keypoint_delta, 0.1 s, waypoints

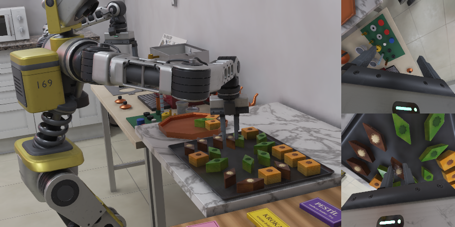R 146 463 1268, 1 100 0, 100 -1 -8, 25. L -217 307 1780, 0 100 0, -92 0 40, 110. Base. Camera 528, -2 29 96, 100 7 0

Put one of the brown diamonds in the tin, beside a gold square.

R498480531505500498496500498 L500500500500500502499501499 B500500500
